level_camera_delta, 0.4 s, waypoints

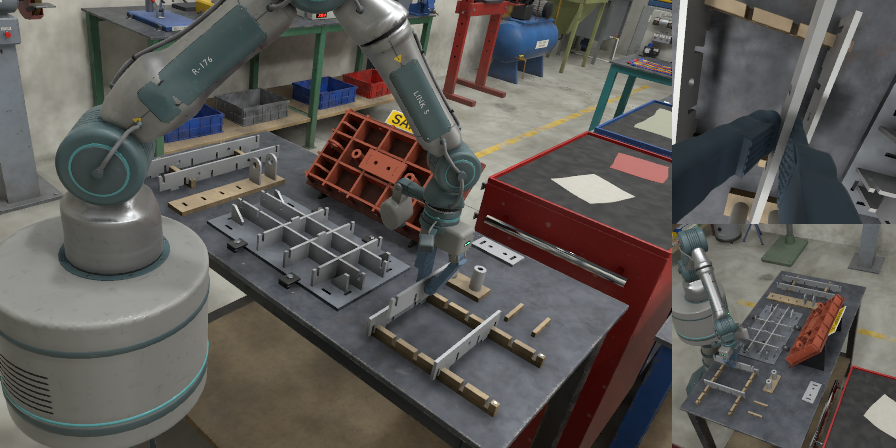R 237 605 882, 0 100 0, -73 0 68, 5. Base. Camera 692, 6 49 87, 99 -12 0

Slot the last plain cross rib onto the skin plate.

R389479617500500500495 B500500500
